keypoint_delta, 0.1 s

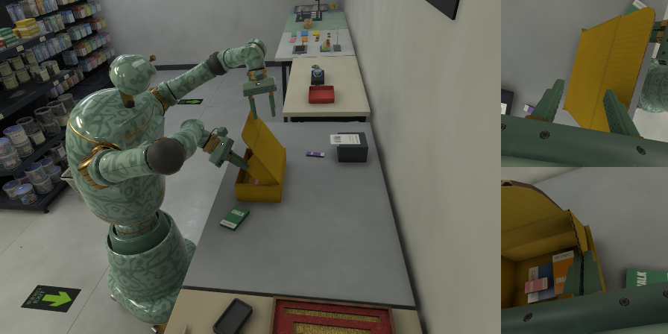R -77 657 955, 77 62 -14, -20 3 -98, 2. L 0 532 1080, 10 93 -35, -98 15 13, 55. Base. Camera 805, -5 57 82, 100 9 0

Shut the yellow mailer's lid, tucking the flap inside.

R501501500498500496500499505 L489505473496501504495502498 B500500500
